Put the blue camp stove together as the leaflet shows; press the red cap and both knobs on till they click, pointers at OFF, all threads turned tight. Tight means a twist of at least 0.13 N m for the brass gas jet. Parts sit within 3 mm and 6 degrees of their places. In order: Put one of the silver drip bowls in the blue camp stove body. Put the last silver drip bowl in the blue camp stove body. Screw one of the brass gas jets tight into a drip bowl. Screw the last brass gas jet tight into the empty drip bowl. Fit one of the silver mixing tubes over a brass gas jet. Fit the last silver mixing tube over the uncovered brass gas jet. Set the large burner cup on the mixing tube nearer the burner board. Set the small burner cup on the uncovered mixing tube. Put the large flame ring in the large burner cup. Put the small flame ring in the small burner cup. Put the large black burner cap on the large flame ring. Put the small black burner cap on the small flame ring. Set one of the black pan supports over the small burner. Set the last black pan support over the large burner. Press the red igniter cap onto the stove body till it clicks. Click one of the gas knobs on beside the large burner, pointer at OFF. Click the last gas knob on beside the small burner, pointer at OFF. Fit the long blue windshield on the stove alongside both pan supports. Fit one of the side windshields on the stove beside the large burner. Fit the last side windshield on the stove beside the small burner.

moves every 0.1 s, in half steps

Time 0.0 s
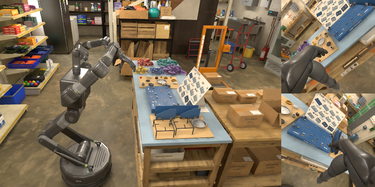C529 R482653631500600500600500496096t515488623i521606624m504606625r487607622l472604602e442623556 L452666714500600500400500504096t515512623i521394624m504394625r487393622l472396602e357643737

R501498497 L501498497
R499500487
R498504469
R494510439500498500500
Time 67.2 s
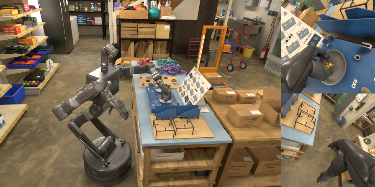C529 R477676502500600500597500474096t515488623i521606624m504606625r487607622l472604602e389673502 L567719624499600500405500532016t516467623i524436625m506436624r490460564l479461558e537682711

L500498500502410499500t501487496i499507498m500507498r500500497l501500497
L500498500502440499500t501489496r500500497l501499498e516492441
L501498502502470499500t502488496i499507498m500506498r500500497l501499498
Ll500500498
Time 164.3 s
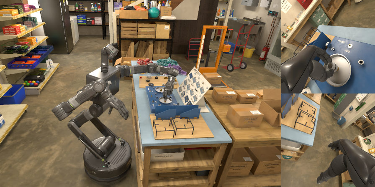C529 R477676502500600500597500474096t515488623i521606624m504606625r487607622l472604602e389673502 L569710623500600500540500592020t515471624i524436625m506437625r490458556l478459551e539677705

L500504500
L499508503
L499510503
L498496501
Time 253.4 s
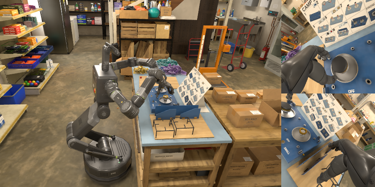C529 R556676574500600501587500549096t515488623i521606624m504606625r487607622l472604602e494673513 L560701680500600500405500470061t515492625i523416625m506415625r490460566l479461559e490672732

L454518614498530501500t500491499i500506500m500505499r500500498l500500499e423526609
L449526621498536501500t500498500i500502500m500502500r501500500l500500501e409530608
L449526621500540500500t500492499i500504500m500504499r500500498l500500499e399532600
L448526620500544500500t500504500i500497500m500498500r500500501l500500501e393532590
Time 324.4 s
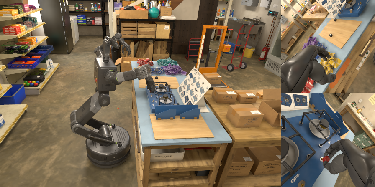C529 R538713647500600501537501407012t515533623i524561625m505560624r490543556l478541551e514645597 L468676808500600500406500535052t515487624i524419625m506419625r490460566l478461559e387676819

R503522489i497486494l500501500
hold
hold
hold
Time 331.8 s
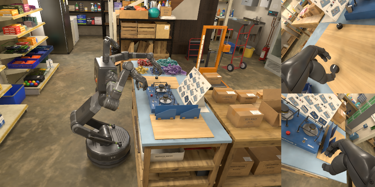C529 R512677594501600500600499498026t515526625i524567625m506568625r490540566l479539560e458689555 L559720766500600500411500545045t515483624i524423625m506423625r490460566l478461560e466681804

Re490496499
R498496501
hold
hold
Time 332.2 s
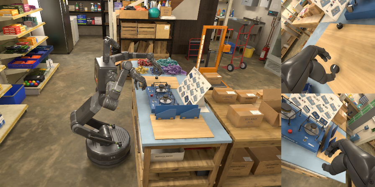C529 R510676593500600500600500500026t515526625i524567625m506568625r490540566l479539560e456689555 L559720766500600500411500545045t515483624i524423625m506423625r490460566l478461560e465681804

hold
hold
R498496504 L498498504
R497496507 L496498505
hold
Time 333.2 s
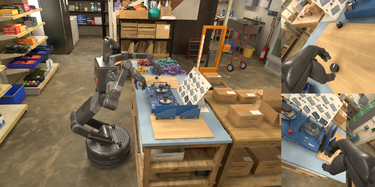C529 R510676593500600500600500500026t515526625i524567625m506568625r490540566l479539560e457689555 L559722767500600500411500545045t515483624i524423625m506423625r490460566l478461560e465682805

L499540503t500497500i500503500m500503500
L499534503t500491500i500508500m500508500
L498524501500502500500t500488500i500512500m500512500
L499512503t500488500i500512500m500512500
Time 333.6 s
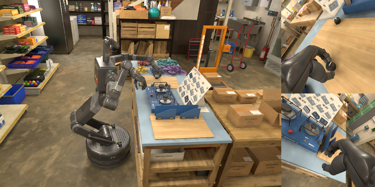C529 R510676594500600500600500500026t515526625i524567625m506568625r490540566l479539560e457689555 L559729767500600500411500545030t515476624i524431625m506431625r490460566l478461560e465685805

Lt500498500i500502500m500501500
Lt501487496i499505498m500504497r500500499l501500499
Lt503473490i498511496m499511494r500500497l501500497
Lt504465485i498516494m499516493
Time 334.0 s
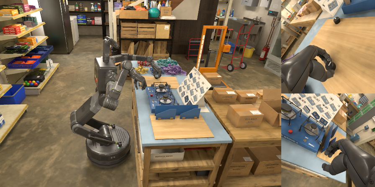C529 R510676593500600500600500500026t515526625i524567625m506568625r490540566l479539560e457689555 L559729767500600500411500546025t515473624i524433625m506433625r490460565l479461559e465686805

Lt504467486r500500497l501500497
Lt503467486i497519494m500518493r500500497l501500497
L498494501i497519494
L498486501r500500497l500500498
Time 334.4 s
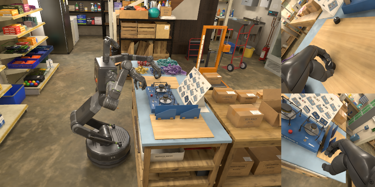C529 R510676593500600500600500500026t515526625i524567625m506568625r490540566l479539560e457689555 L559729767500600500411500545023t515472624i524433625m506433625r490460561l479461555e465685805

L499466503r500500497l500500498
L498442504
L493416504r500499498l500499498e499458503
L485398507e496448505
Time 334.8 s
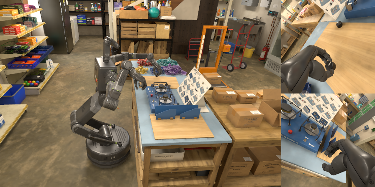C529 R510676594500600500600500500026t515526625i524567625m506568625r490540566l479539560e457689555 L558719767500600500411500545023t515472624i524434625m507433625r491460558l479461553e465681805

L475388513e489446509
L463390520r499499499l500499499e480450514
L454402525
L451414527
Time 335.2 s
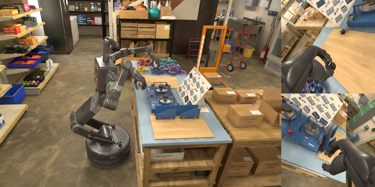C529 R510676594500600500600500500026t515526625i524567625m506568625r490540566l479539560e457689555 L552698770500600500411500545023t515472624i524434625m507433625r490459557l478459551e461671808

L455436522m499517493r500499499l500499499
L468458517
L482478509
L494490506
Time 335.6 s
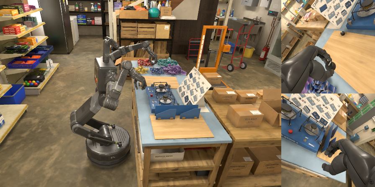C529 R510676594500600500600500500026t515526625i524567625m506568625r490540566l479539560e457689555 L545689773500600500411500545023t515472624i524434625m506433625r490458556l478458551e457668810

hold
L499498503
hold
hold
B499494497
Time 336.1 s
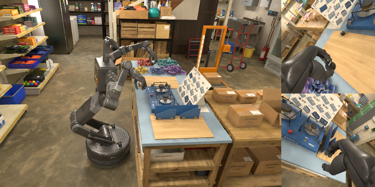C529 R510676594500600500600500500026t515526625i524567625m506568625r490540566l479539560e457689555 L545689774500600500411500545023t515472624i524434625m506433625r490458556l478458551e456668810

B498485492
B497474486
R501504490503500501500 B495464481
B493455476
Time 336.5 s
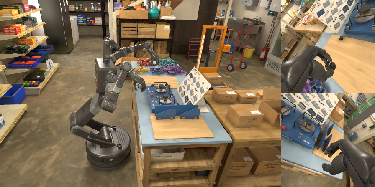C529 R509676581500600499600500496026t515526625i524567625m506568625r490540566l479539560e454689544 L551689760500600500413500549023t515472624i524434625m506433625r490458556l478458551e463668799

B492448472
B492443469
B491441468
B491440467
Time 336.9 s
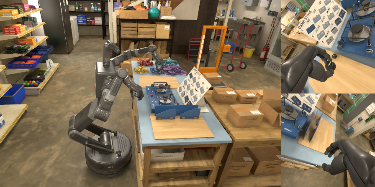C529 R503676550500600500599500487026t515526625i524567625m506568625r490540566l479539560e446689518 L561689724500600500417500556023t515472624i524434625m506433625r490458556l478458551e477668771

B491442469
B492445471
B492450473
B494458477
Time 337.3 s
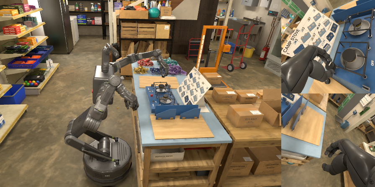C529 R495676519500600501598500478026t515526625i524567625m506568625r490540566l479539560e435689493 L568688687500600501423500564023t515472624i524434625m506433625r490458556l478458551e489668743

B495467482
B497477487
B498487493
hold
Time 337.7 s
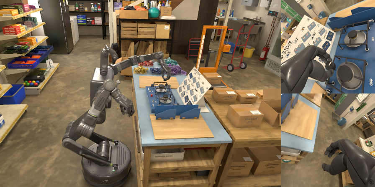C529 R490676506500600501597500474026t515526625i524567625m506568625r490540566l479539560e429689482 L570688671500600501425500567023t515472624i524434625m506433625r490458556l478458551e493668729

R500496504
Lt505467486r500499500
hold
hold
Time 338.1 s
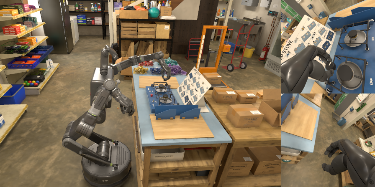C529 R490676506500600500597500475026t515526625i524567625m506568625r490540566l479539560e429689482 L570689672500600500425500567023t515472624i524434625m506433625r490457556l478458551e493668729

hold
hold
hold
L480498502500486500500
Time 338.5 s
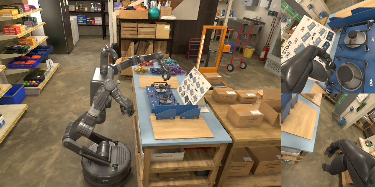C529 R490676506500600500597500474026t515526625i524567625m506568625r490540566l479539560e429689482 L570689671500600500425500567023t515472624i524434625m506433625r490457556l478458551e493668729

L461496500500470500500
L438494498500446500500
L425494499500424500500
L424494497500414500500
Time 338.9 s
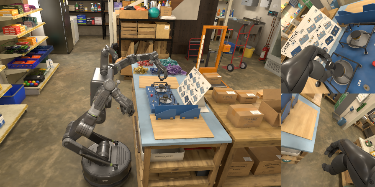C529 R490676506500600500597500474026t515526625i524567625m506568625r490540566l479539560e429689482 L559688671500600501408500539023t516472624i524434625m506433625r490457556l478458551e487665735

L428496496498410501500
L437504496498410501500e502460487
L442514497500410500500
L448526499501410502500
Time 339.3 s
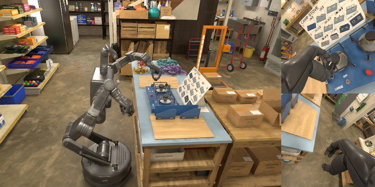C529 R490676506500600500597500474026t515526625i524567625m506568625r490540566l479539560e429689482 L546689670501600500402501479023t516472624i524434625m506433625r490457556l478458551e486658734

L452540498499410503500e530462456
L461554498499412503500e525440448
L469564500501412502500e523428437
L479576501501418502500e525438433
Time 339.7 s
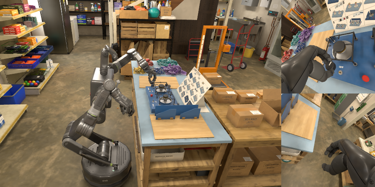C529 R490676506500600500597500474026t515526625i524567625m506568625r490540566l479539560e429689482 L538699669501600499431500427023t516472624i524434625m506433625r490457556l478458551e491649724

L485584502501428502500e528458434
L492572502501456502500e521474453
L498550504500480500500e512490474
L499524503
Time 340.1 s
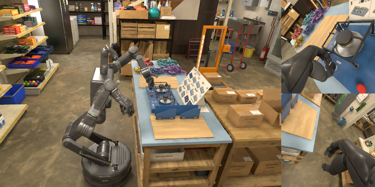C529 R490676506500600500597500474026t515526625i524567625m506568625r490540566l479539560e429689482 L536713669500600500460500409023t516472624i524434625m506433625r490457556l478458551e495643715

hold
L498500501
hold
hold
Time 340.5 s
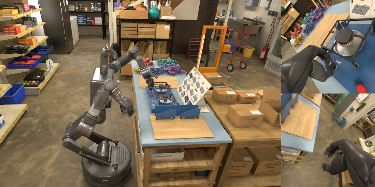C529 R490676506500600500597500475026t515526625i524567625m506568625r490540566l479539560e429689482 L536714669500600500460500408023t516472624i524434625m506433625r490457556l478458551e495643715

hold
hold
L500498504494500494500
L500498504489500490500
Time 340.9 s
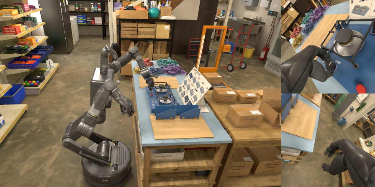C529 R490676506500600500597500474026t515526625i524567625m506568625r490540566l479539560e429689482 L536714669503600498460499408023t516472624i524434625m506433625r490457556l478458551e495643715

L499498503490500492500
hold
L501504502
L501508502
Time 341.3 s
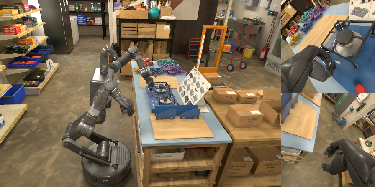C529 R490676506500600500597500474026t515526625i524567625m506568625r490540566l479539560e429689482 L536714669505600495460497409023t516472624i524434625m506433625r490457556l478458551e494644718

L501512502
L499512503
L499512503
L501512502
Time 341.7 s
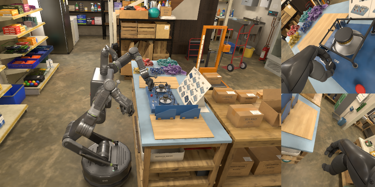C529 R490676506500600500597500474026t515526625i524567625m506568625r490540566l479539560e429689482 L536717669505600495460497409023t516472624i524434625m506433625r490457556l478458551e494645718

L501512502
L501510502
hold
L501504502
hold
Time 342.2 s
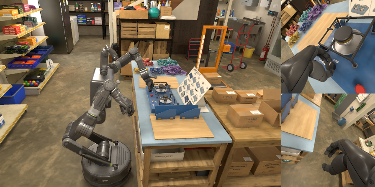C529 R490676506500600500597500474026t515526625i524567625m506568625r490540566l479539560e429689482 L536718669505600495460498408023t516472624i524434625m506433625r490457556l478458551e495646717

hold
L501506502t503467486
L501510502498504501500
L501514502
L501518502
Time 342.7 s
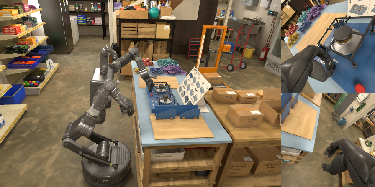C529 R490676506500600500597500474026t515526625i524567625m506568625r490540566l479539560e429689482 L536718669506600494458497409023t515472624i524434625m506433625r490457556l478458551e495646718

L501522502
L501526502
L501528502
L504500502500500500500
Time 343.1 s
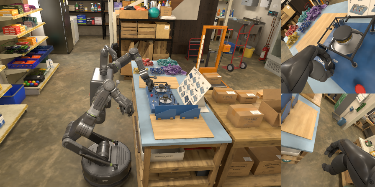C529 R489676506500600500597500474026t515526625i524567625m506568625r490540566l479539560e429689482 L536719669506600495458498409023t516472624i524434625m506434624r490457556l478458551e495647718

L501498502499500503500
hold
hold
hold
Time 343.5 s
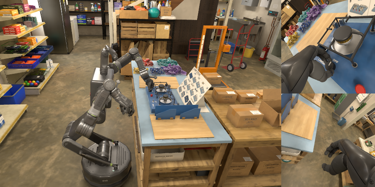C529 R490676506500600500597500474026t515526625i524567625m506568625r490540566l479539560e429689482 L536718669505600495458497409023t515472624i524434625m506434625r490457556l478458551e495647718

hold
L500498500
L500492500
hold
hold
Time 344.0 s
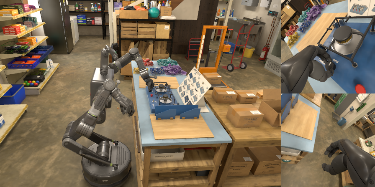C529 R490676506500600500597500474026t515526625i524567625m506568625r490540566l479539560e429689482 L536718669505600495458497409023t515472624i524434625m506433625r490457556l478458551e495647718

hold
L498498501
hold
hold
hold
L499498503500500500500
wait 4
Lt504466485i497517494
hold
hold
hold
Lt502480494i499510497m500510496
Lt500498500i500501500m500501500
Lt500501500i500499500m500499500
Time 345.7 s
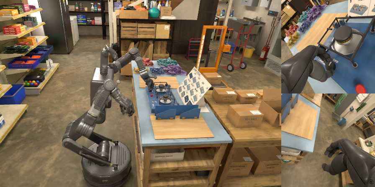C529 R490676506500600500597500474026t515526625i524567625m506568625r490540566l479539560e429689482 L536718669506600495458498409024t516473624i524434625m506433625r490457556l478458551e495647718

Lt500501500i500498500m500498500
Lt500501500i500498500m500498500
Lt500502500i500498500m500498500
Lt500506500i499495500m500495500r500502502l500501501
Lt500505500m500496500r500501504l501502505
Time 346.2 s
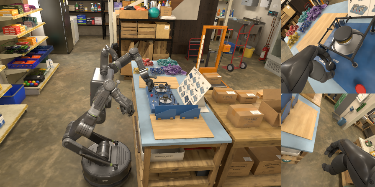C529 R490676506500600500597500474026t515526625i524567625m506568625r490540566l479539560e429689482 L536718669505600495458497409035t516478624i524428625m506428625r490458557l478459551e495647718

Li500498500m500498500r500503505l500502504
Lt499500500r500501506l500500505
Ll500501504
Lr500499503l501501504
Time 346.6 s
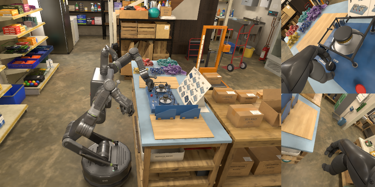C529 R490676506500600500597500474026t515526625i524567625m506568625r490540566l479539560e429689482 L536718669505600495458497409037t515479624i524427625m506427625r490460564l478461557e495647718

Lr500500502
Lr500500502
L501496502
L501486502
L500476500
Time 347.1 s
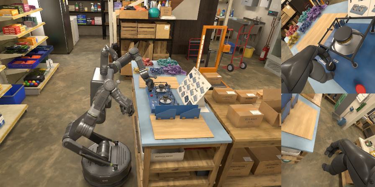C529 R490676506500600500597500474026t515526625i524567625m506568625r490540566l479539560e429689482 L536717669505600495458497409037t515479624i524427625m506427625r490460566l479461559e494646718

L500472500
L499464510t500504500i500496500m500496500
L495452526
L488446554500504500500
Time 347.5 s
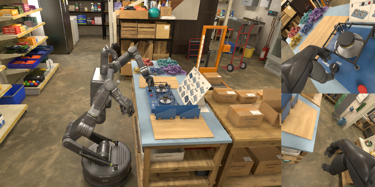C529 R490676506500600500597500474026t515526625i524567625m506568625r490540566l479539560e429689482 L535710671506600495458497409042t515482624i524425625m506424625r490460566l479461559e491644720

L481452588499510498500e422498577
L480468615497516495500e397518601
L483484627496522493500e383544608
L492498631495528491500e376568600
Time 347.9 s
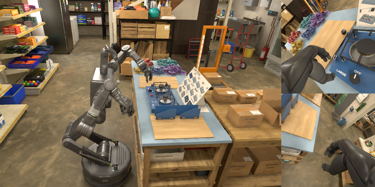C529 R490676506500600500597500475026t515526625i524567625m506568625r490540566l479539560e429689482 L532703691508599492449497414044t515483624i524424625m506423625r490460566l479461559e473647738

L505510630497532490500e375582587
L526518625496534489500
L549524613494536490500
L575528595492538491500
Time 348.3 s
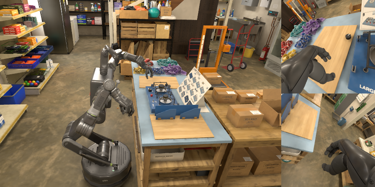C529 R490676506500600500597500474026t515526625i524567625m506568625r490540566l479539560e429689482 L536706715512598486431498428044t515483624i524424625m506423625r490460566l479461559e451663752

L600528570492540491500
L619526543491538489500e537500492
L629524516491536489500e569486479
L631522494489534490500e586480469
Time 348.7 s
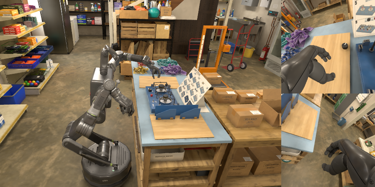C529 R490676506500600500597500474026t515526625i524567625m506568625r490540566l479539560e429689482 L557711725512596477414498448044t515483624i524424625m506423625r490460566l479461559e456665751

L632522479490532492500
L625520472491528493500
L614524464492522495500
L590528467495516496500
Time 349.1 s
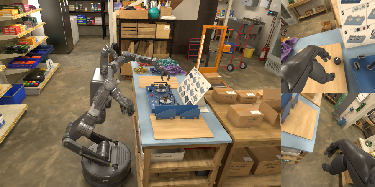C529 R490676506500600500597500474026t515526625i524567625m506568625r490540566l479539560e429689482 L580715720510595469406499466044t515483624i524424625m506423625r490460566l479461559e475664743

L557528475
L528522485
L511510491
hold
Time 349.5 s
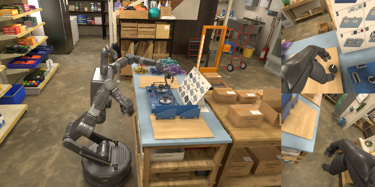C529 R490676506500600500597500474026t515526625i524567625m506568625r490540566l479539560e429689482 L588720717510594468405500469044t515483624i524424625m506423625r490460566l479461559e483667738

hold
hold
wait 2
L501500497
hold
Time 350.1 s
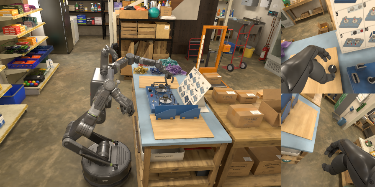C529 R490676506500600500597500474026t515526625i524567625m506568625r490540566l479539560e429689482 L588720717510594468405500469044t515483624i524424625m506423625r490460566l479461559e483667738

L501500497
hold
hold
hold
L501510502
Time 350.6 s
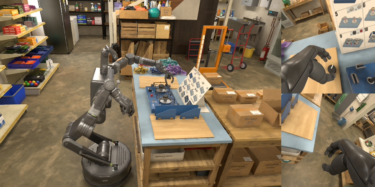C529 R490676506500600500597500474026t515526625i524567625m506568625r490540566l479539560e429689482 L589720716510594468405500469044t515483624i524424625m506423625r490460566l479461559e483667738

L499524503497500499500
L499536503e504510500
L499540503t500496500i500503500m500503500
L501532502t500490500i500508500m500508500
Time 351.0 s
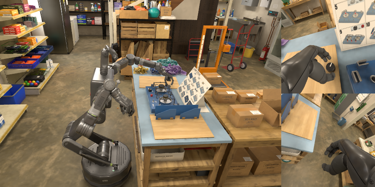C529 R490676506500600500597500474026t515526625i524567625m506568625r490540566l479539560e429689482 L589727717511594467405500469041t515481624i524425625m506425625r490460566l479461559e483669738

L498524501t500487500i500512500m500512500
L500510500t500488500i500512500m500512500
Lt501497499i499502499m500502499
Lt502484495i498506498m500506497r500500498l500499499
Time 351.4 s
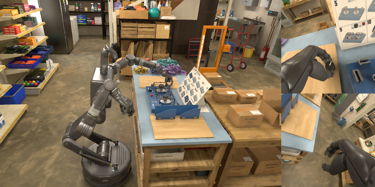C529 R490676506500600500597500474026t515526625i524567625m506568625r490540566l479539560e429689482 L589729717511594467405500469027t515474625i524432626m506432626r490460566l479461559e484670738

Lt503471488i497512495m500512493r500500497l500500497
Lt504466485i498517494m499516493l501500497
Lt503468486r500500497l501499497
Lt503467486i498519494m500517493r500500497l501499498
